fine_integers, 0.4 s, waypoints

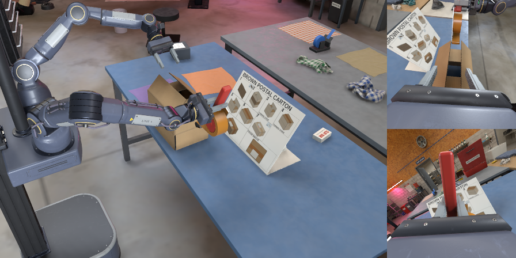R 647 -470 341, 100 -1 -2, -2 -91 -42, 22. L 637 -63 325, 5 -82 -58, -100 -4 -4, 70. Base. Camera -30 -1380 1083, 41 68 -61, 86 -51 1
64728,-46999,34141,-20032,4512,-19669,2179,63688,-6339,32516,16778,-16420,9061,6993,0,0,0

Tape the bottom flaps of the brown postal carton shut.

64625,-47171,33941,-19501,4800,-19456,0,63035,-5482,30716,17014,-16957,8022,6992,-31,-28,-4
